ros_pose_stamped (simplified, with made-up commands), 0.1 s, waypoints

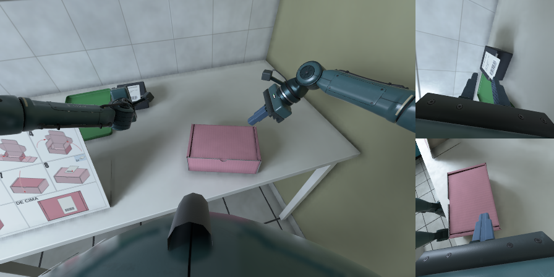R 552 -180 958, 6 60 -80, 99 -11 0, 0. L 698 252 961, 91 21 -37, -35 -10 -93, 32. Base. Head -4 49. Camera 107 -5 1397, 65 -4 -76, -6 -100 0
right_pose: {position: {x: 0.5517, y: -0.1803, z: 0.9575}, orientation: {x: -0.706, y: -0.633, z: -0.236, w: 0.212}}
right_gripper: {position: 0.0000}
left_pose: {position: {x: 0.6977, y: 0.2522, z: 0.9611}, orientation: {x: -0.653, y: 0.508, z: -0.353, w: 0.438}}
left_gripper: {position: 0.0320}
base: {forward: 0.0000, left: 0.0000, turn_left: 0.000}
head: {pan: -0.064, tilt: 0.860}

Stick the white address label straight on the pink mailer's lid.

right_pose: {position: {x: 0.5517, y: -0.1798, z: 0.9578}, orientation: {x: -0.710, y: -0.629, z: -0.237, w: 0.210}}
left_pose: {position: {x: 0.7283, y: 0.2603, z: 0.9111}, orientation: {x: -0.640, y: 0.476, z: -0.365, w: 0.481}}
base: {forward: 0.0001, left: 0.0002, turn_left: 0.000}
head: {pan: -0.064, tilt: 0.858}
